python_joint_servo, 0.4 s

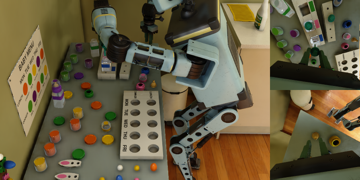R joints 115 68 -87 140 90 -92 21, 343 -268 69, 0 -1 -100, -77 64 0, 26. L joints 130 13 -84 78 -80 101 -45, 536 32 201, 0 0 -100, -93 37 0, 30. Torso joints 395. Base. Camera 92 1408 1050, 15 -76 -63, -98 -20 0
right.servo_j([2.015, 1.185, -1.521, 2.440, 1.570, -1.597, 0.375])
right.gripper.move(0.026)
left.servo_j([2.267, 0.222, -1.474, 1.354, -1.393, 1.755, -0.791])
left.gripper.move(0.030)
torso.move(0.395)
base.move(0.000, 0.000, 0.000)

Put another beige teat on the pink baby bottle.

right.servo_j([2.014, 1.184, -1.521, 2.438, 1.572, -1.598, 0.374])
left.servo_j([2.252, 0.226, -1.480, 1.368, -1.403, 1.742, -0.785])
left.gripper.move(0.020)
